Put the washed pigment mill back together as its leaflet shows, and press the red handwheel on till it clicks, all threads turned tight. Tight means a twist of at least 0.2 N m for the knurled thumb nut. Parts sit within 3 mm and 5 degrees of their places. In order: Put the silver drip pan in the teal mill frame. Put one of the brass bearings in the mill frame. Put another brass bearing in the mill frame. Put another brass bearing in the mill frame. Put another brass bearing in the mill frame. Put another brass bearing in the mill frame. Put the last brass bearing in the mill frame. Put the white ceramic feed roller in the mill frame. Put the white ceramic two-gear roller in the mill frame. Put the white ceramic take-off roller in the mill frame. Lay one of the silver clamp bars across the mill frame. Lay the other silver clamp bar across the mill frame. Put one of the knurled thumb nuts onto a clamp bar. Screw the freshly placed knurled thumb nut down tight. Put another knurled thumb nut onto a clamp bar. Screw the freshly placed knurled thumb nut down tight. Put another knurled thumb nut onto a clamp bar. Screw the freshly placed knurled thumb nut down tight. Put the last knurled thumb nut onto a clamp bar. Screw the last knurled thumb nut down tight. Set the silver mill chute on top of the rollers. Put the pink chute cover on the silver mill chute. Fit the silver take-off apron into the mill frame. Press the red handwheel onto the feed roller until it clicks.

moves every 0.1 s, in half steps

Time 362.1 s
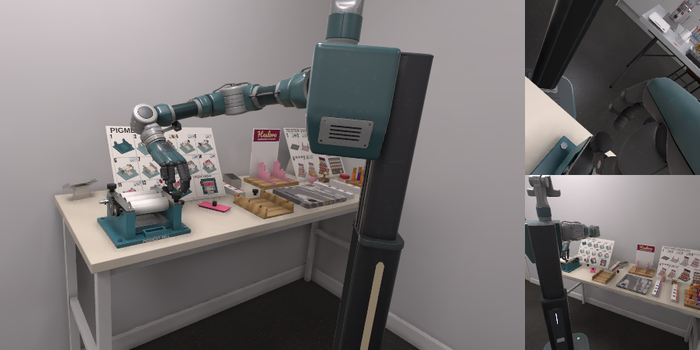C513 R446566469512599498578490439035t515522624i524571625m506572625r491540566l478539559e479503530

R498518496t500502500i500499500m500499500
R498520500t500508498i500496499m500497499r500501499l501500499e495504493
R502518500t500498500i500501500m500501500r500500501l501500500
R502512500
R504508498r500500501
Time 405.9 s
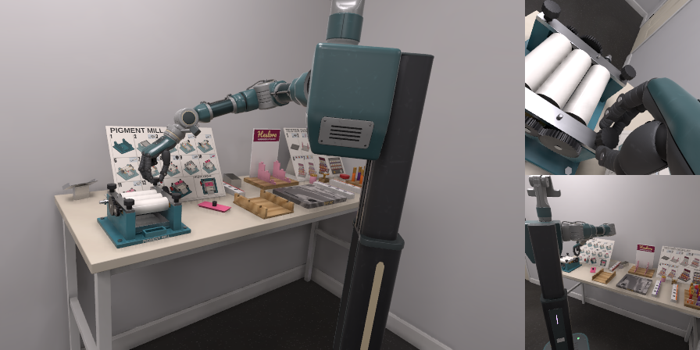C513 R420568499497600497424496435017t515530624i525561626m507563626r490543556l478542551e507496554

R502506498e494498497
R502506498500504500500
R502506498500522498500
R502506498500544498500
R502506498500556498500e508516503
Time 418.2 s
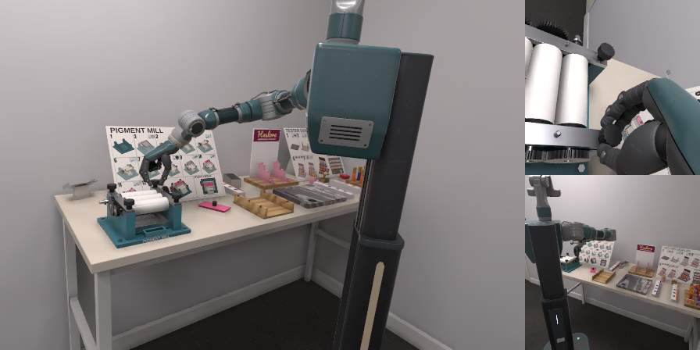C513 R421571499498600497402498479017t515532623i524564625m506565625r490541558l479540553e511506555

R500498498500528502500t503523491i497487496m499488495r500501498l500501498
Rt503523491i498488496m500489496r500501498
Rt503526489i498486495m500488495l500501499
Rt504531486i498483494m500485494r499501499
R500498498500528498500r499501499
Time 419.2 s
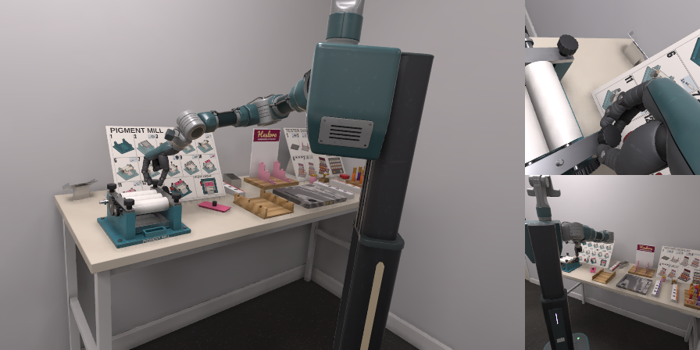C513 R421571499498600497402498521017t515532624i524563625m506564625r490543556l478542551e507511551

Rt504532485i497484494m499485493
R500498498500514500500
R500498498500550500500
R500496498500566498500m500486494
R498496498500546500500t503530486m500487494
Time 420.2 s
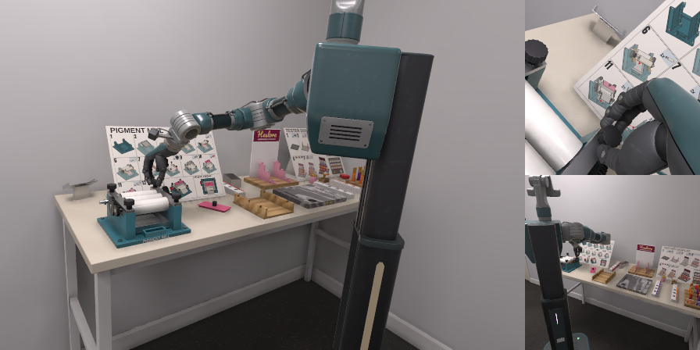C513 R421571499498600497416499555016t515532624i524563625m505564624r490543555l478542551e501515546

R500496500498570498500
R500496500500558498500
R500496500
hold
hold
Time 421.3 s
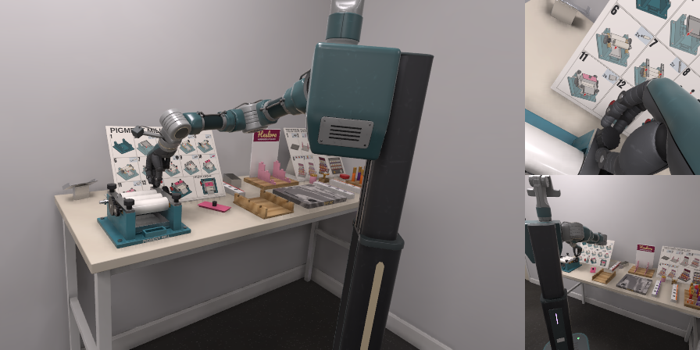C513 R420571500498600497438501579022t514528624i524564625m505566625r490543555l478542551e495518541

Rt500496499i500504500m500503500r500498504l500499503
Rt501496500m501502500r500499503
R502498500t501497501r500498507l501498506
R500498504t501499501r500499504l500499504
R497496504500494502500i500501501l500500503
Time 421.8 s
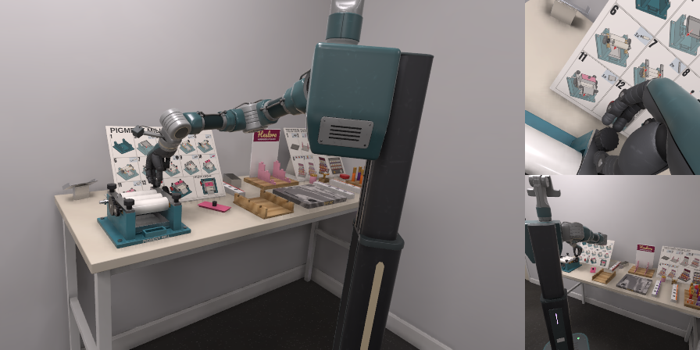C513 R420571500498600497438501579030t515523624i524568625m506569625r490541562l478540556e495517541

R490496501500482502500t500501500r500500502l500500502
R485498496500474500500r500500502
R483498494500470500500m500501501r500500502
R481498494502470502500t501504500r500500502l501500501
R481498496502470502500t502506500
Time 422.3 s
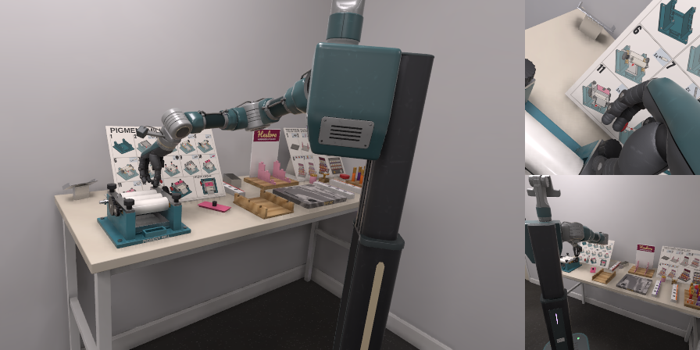C513 R416570499498600497421500561036t515519625i524569626m506570626r490541565l478540559e497516543

R482498498500472502500t502508500
R484498502500472502500t500509499r500499501l500499501
R485498506500470502500t499510499
R485500506500470502500t497508498
R487500508500470500500t496507498e507486511
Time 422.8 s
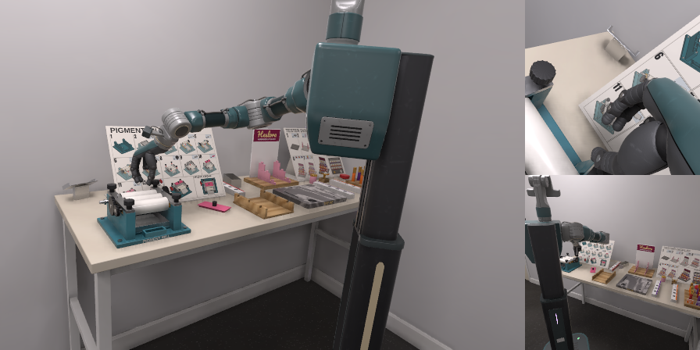C513 R412570499497600497409499541028t519526625i524569626m506570626r490540566l478539560e499514545

R487500508502470500500e507484511
R491500505502470502500t495501499
R498500500500470502500t498497501
R502500500500470500500t500495501
R502498502500470500500t501495501
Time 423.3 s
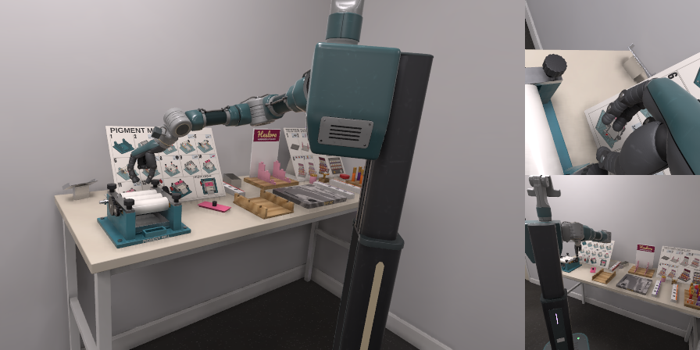C513 R410570501498600497401498513026t515528624i524569626m506570626r490540566l478539560e501511548

R502498502500470502500t501495501
R502500502500470502500t500495501
R506500501500470500500t500495501
R512500501500472500500
R518500500500472502500
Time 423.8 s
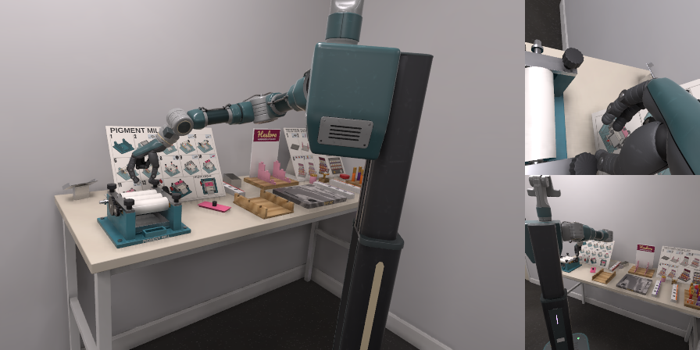C513 R411570502498600497401497486029t514525624i524569626m506570626r490540566l478539560e504509550

R520500498500470502500t500496500
R522500497500470500500
R520498496500470500500t502496500
R518498496500470500500t501500500
R517500492500470500500t502501500
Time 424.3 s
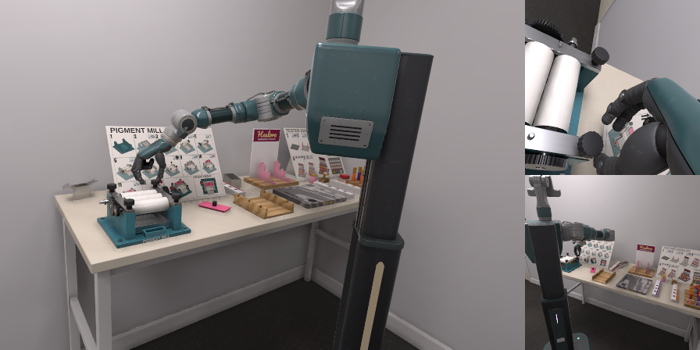C513 R415570502498600497408497460033t514522624i524569626m506570626r490540566l478539560e508507553

R517500490500472502500
R519498490500472502500t501502500e502492504
R519498490500470500500
R517498490500470500500t501502500
R517500492500476500500t501502500
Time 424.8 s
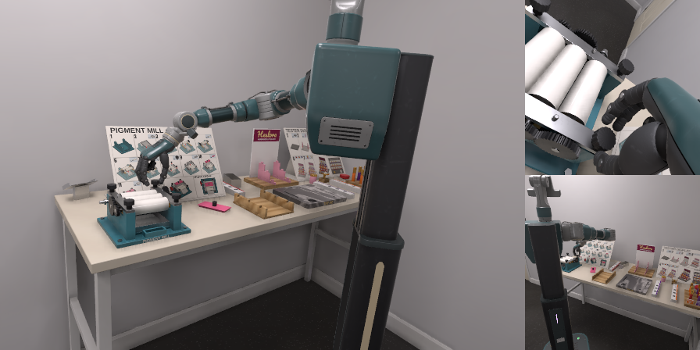C513 R419570500498600497420496440031t515523624i524569626m506570626r490540566l478539560e509506554

R516502496
R512500501
R508500499t499500500
hold
hold
Rt500505500i500493500m500494500
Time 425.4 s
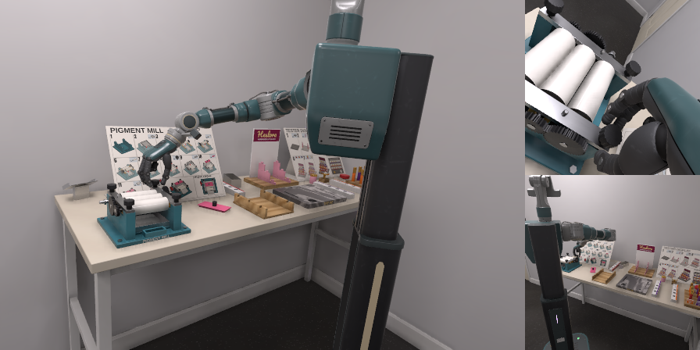C513 R421571500498600497423496436030t515525624i524569626m506570626r490540566l478539560e510506554

R502498498
Rt500505500i500493500m500494500
Rt500505500i499498499m500499499
Rt500502500
Rt501512496i498491497m500492497r500501499l501501499
Rt503525490i498483495m499485494r500500497l501500497
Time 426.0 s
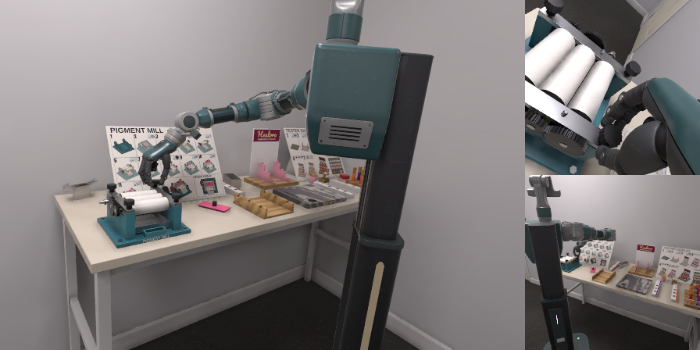C513 R421571500498600497423496436018t515531624i524564626m506565626r490540565l479539559e510506554

Rt504533484i497478492m499480491
R502498498502514500500r500500497l501500497
R504498498502542498500t504533485r500500497l501501497e510508503
R503498496500564498500e516528500
R502498498498574498500r500500497l500500498
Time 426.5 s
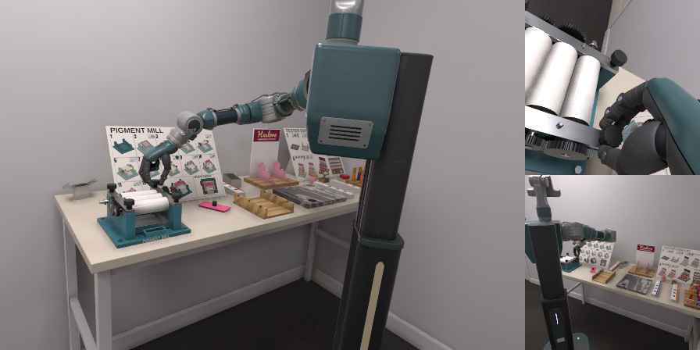C513 R421571499498600497407497463016t513532624i525561625m507564625r490540561l479540555e512508554

R502498498500566500500r500501497l500500498
R500496500500540500500
R500496500
Rt509534484i496482493m498481491r500501498l500501498
hold
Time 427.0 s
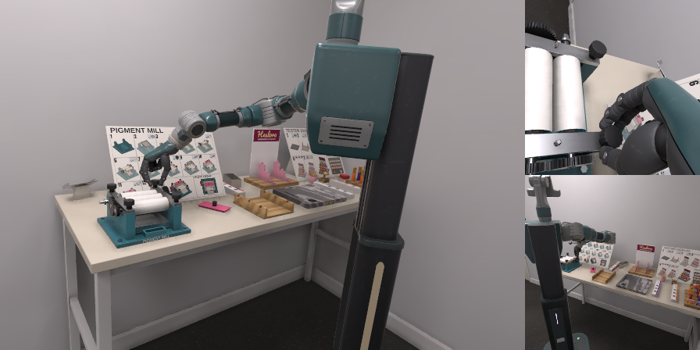C513 R421571499498600497401497486016t512532624i524561625m505564625r490541557l479540552e512512554

R502496500502506500500
R500496500502520500500t510534485m501482492r499501499l500501499
R500496500500528500500
R500496500500520500500
hold
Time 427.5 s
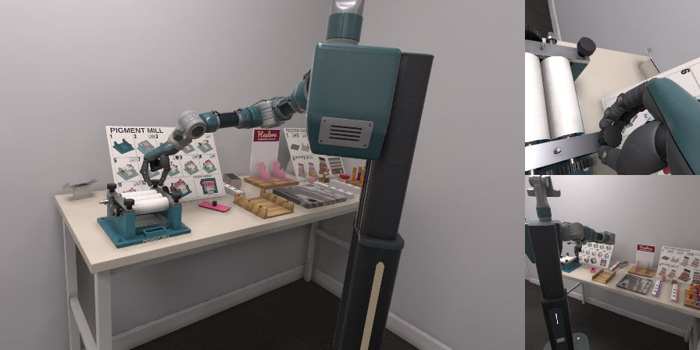C513 R421571499498600497400498500016t513531624i525561626m507564625r490542556l478542551e511513553

hold
R502496500500516500500
R502496500500528500500
R500496500500524500500t510534483i496481492r500501499
hold
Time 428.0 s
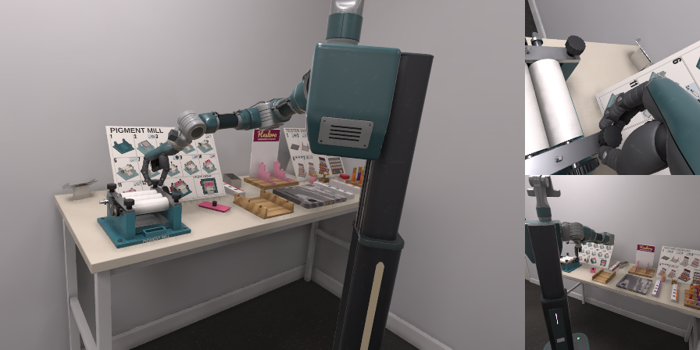C513 R421571499498600497401498512016t512531624i525561625m507564625r490542556l478542551e510515551

hold
R500496498500540498500
R500496498500572498500t512534484
R500496498500558500500
R502496500500524500500
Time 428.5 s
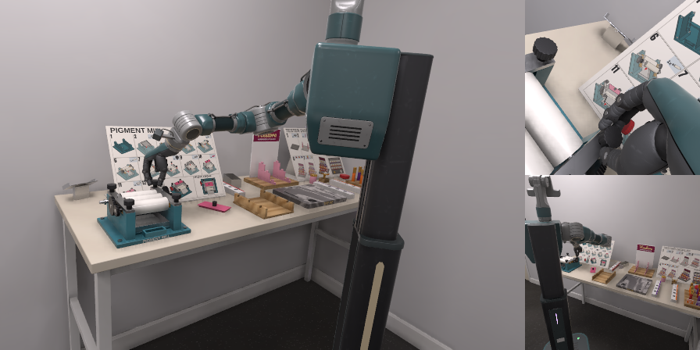C513 R420571499497600497410499544016t511531624i525559625m508564625r490543556l478542551e505519547

Rt515535483i495483493m498481491
R502496500
R502496500500504500500
R502496500500518500500
R502496500500528498500t516535483
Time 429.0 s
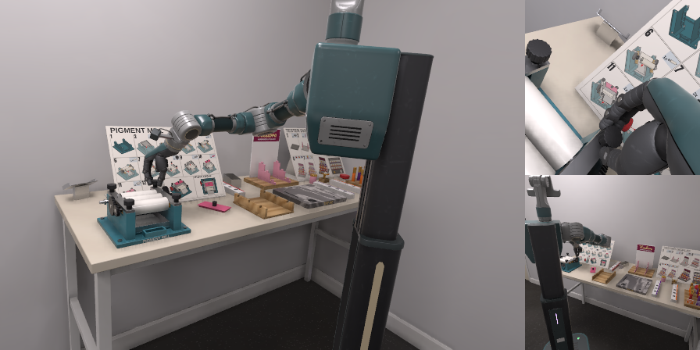C513 R420571499497600497415499552016t511531624i524560625m508564625r490543556l478542551e504520546

R502496500500522498500
hold
R502496500502504500500t517536483m497480491
Rt510534484
hold
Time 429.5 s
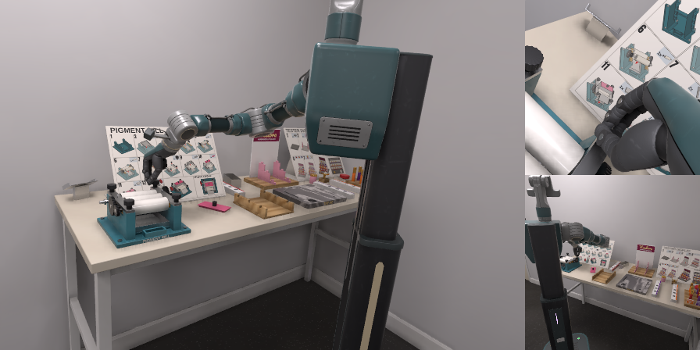C513 R419571499497600498419499559000t529551617i522556624m505560625r490543556l478542551e502521544

R510494501t497510495i498489495m500487493
R514488498500500498500t496495503i500498499m501499499
R512482499t497488505i501502501m501504501
R512478497t497487505i501502501m500505501
R510482497t497487504i500502500m500504500
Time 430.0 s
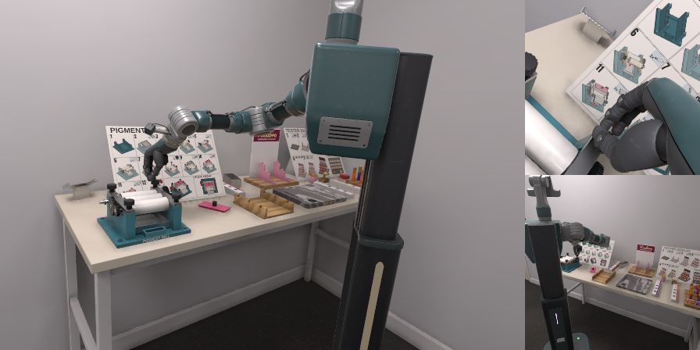C513 R420568500497600497419499559001t530546619i523561626m506564625r490543556l478542551e502520544

R506484497t496490503i500501499m500504500
R500484496t497491501i500507499m500506500r500499501l500499501
R500488496t494488502i500510500m500507500r500499502
Rt492488502m501504500r500498506l500499504
R502498498t492491502i500505501r500499505
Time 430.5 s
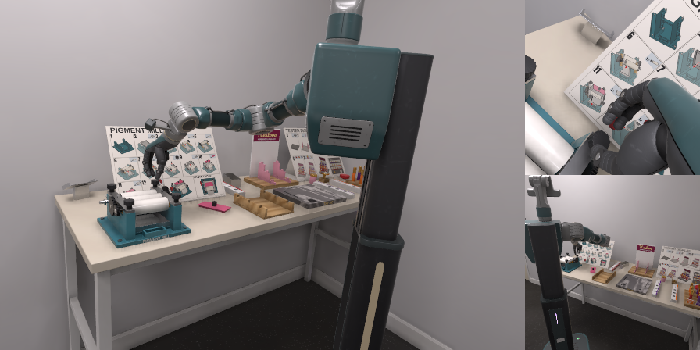C513 R421565499498600497419500559030t520526623i523570625m506572625r490541559l478540553e501519545

Rl501499506e498492502
Rt497497501r500498503
Rt498499500r500499503l501499504
R504500498500498500500t499500500i500499500m500499500r500499503
R504500498500486500500t499501500
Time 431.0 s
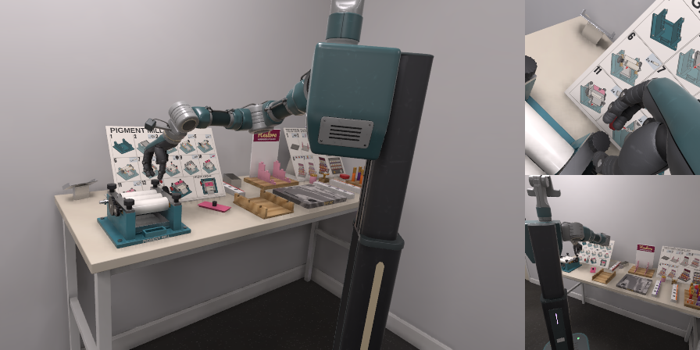C513 R420565499498600497418500558033t516523624i523571626m506571625r490539564l479539559e501518545

R502500498500474500500r500500502
R502500498500470502500r500501501
R502500500500468502500r500501501
R504500498500468502500
R504502500500468500500
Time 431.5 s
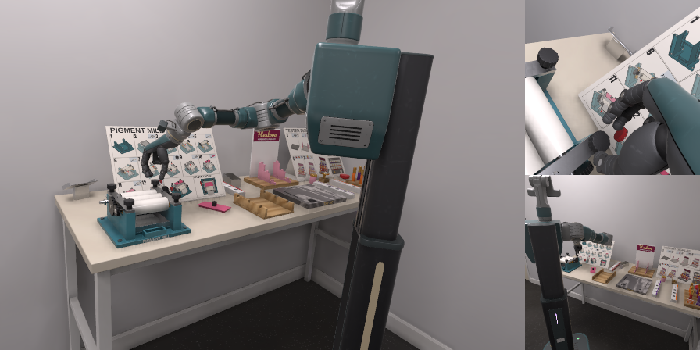C513 R421565499497600497406499533032t515523624i523570626m506571625r490540566l479539559e506516549

R504504498500466500500
R502506500500462502500
R502508498500462502500
R502510498500464502500
R502514498500472502500
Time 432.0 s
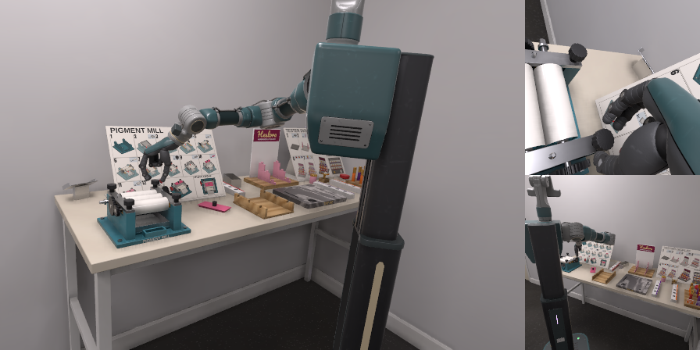C513 R421568499497600497400497501032t515523624i523570626m506571625r490540566l479539559e511514552

R502518498500484500500
R502516498500494500500
R501512496
hold
hold
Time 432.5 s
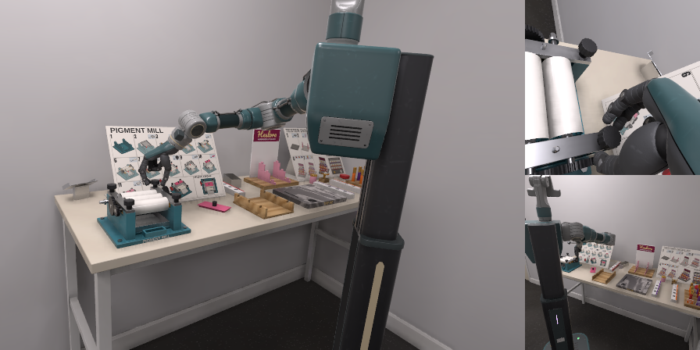C513 R421571499497600497400497496032t515523624i523570626m506571625r490540566l479539559e512514552

hold
Rt500505500i500494500m500495500
hold
Rt500505500i500494500m500495500
Rt500505500i500494500m500495500
Ri500498500m500495500
Rt500505499i500496499m500497499
Rt502519493i499489496m499492496r500500498l500500498
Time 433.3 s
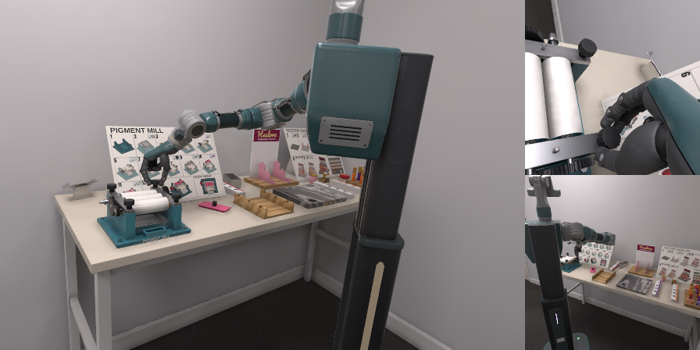C513 R421571499497600497400497497021t515528625i524564626m507564626r490540566l479539559e512514552

Rt503532487i498483494m499486493r500500497
R502500498500512500500t504535484i497482493m499483492l501500497
R502498498500534500500i496481493m499482492r500500497e487506492
R500498498500550498500r500500497l501501497
R500498500500552498500
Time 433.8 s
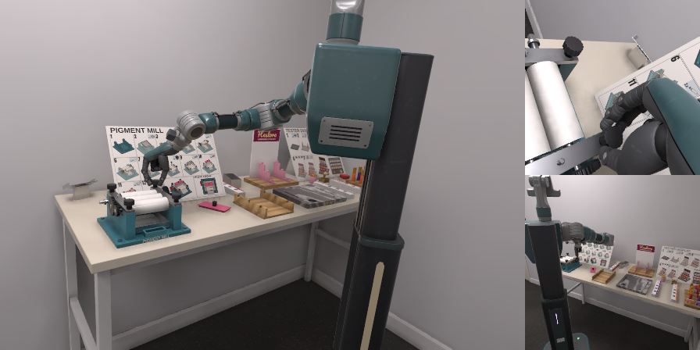C513 R421571499498600497402499521016t511531624i524560625m505564625r490540561l479540555e509516551

R500498502500540500500t508534484i497483493r500500497l500500498
R502498502502522500500t511534484l500500498
Rr500501497
hold
R502496502500500500500t513534484m501481491r500501498l500501498
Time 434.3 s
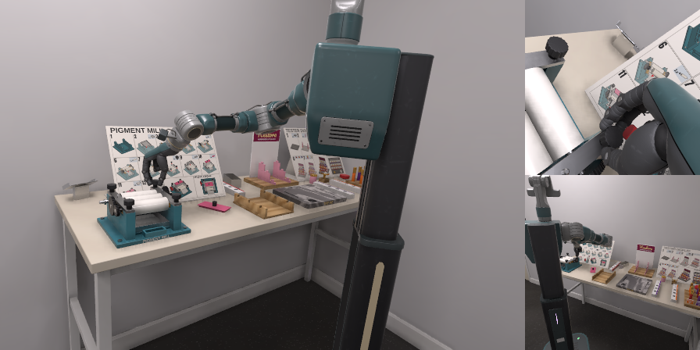C513 R421571499497600497406499534015t509532623i524560625m505564625r490541558l479540553e507518548

hold
hold
R502498500500514500500t513534484i496483493m498481491r500501499l500501499
R502496500500524500500
R502496500502520498500t514534484r499501499
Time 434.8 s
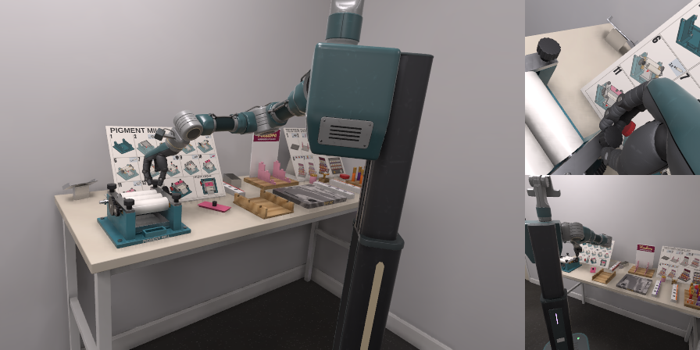C513 R420571499497600497410499543015t509532623i524560625m506564625r490542556l478542551e506519547

hold
R502496502500504500500t517534484r499501500
hold
Rt518535484r500501500
R502496502502504500500
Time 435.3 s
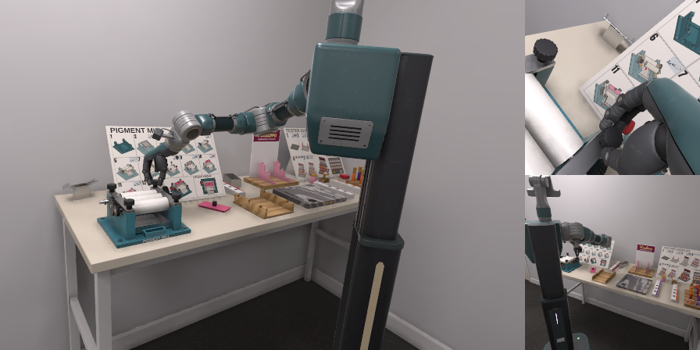C513 R420571499497600497411499545015t509532623i524560625m506564625r490543556l478542551e505520547

R502496502502514498500t519535483
R502496502500526498500
R502496502500522500500
hold
Rt520535482i496483492m499480490
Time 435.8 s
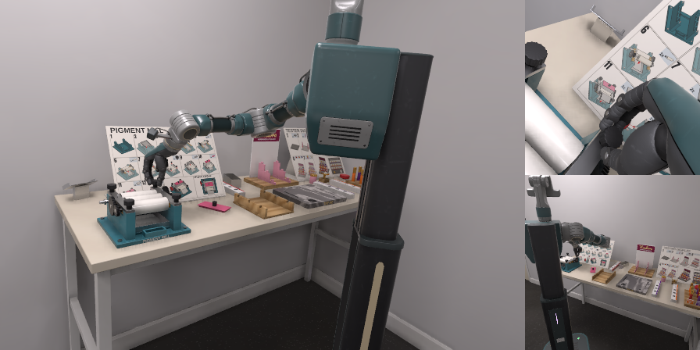C513 R420571499497600497416499555015t510532623i524560625m506565625r490543556l478542551e503521545

hold
Rt515527489i497486495m499484493
Rt505510498i499495499m499494498
Rt499500500i501500500m499500500
Rt499499500i500501500m499501500
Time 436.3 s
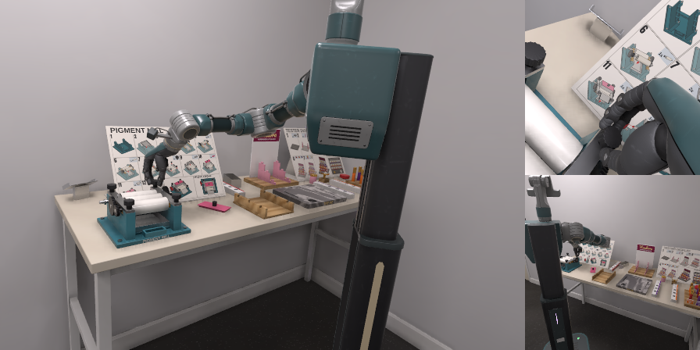C513 R420571499497600497417499555019t510530624i525562626m507566626r490543556l478542551e503521545

Rt500499500i500502500m499502500
Rt500498500m500502500
Rt501494500i499505500m500505500r500499501l500499501
Rt503492500i499509499m500506500r500500503
Rt504494500i499509499m500504500r500499504l500499504
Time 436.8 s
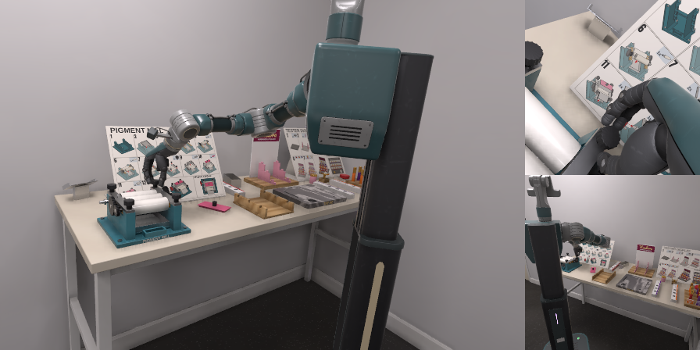C513 R421571500497600497417499556032t512523624i524570625m506572626r490542558l478541552e503521545

Rt503498500i499504500m500501500r500498507
Rt502500500l501499506
Rr500499505
Rt501500500i500499500r500500502l501499504
Rr500500502
hold
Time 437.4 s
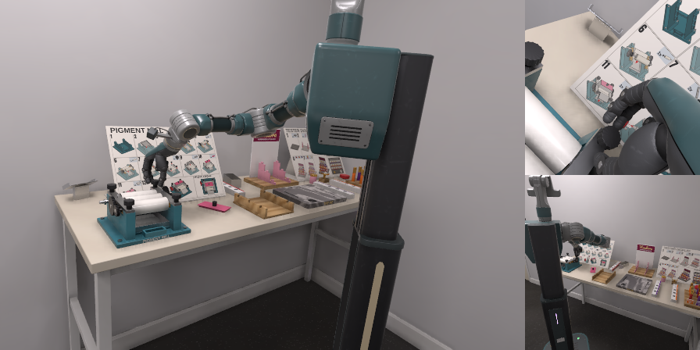C513 R420571499497600497417499556034t515522624i523571625m506572626r490540566l479539559e503521545

R502498498
R502488498
R502474498
R500452498e493476507
R500436498
R502418498
